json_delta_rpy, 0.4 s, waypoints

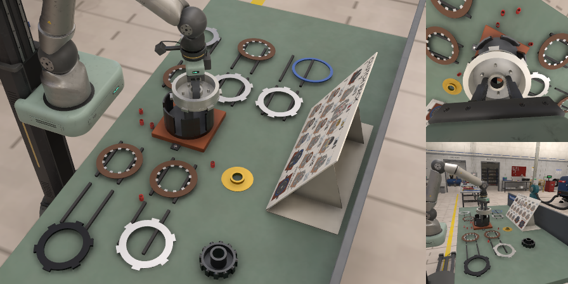R 493 7 151, 1 0 -100, -49 87 0, 40. Base. Camera 1010 -1057 1178, -28 63 -73, 92 39 -1

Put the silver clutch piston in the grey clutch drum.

{"arm": {"position": {"x": -24.1, "y": -4.9, "z": -4.3}, "rotation": {"roll": 0.0, "pitch": 0.3, "yaw": -0.1}, "grip": 0.28}, "base": {"forward": -0.1, "left": 0.0, "turn_left": 0.0}}
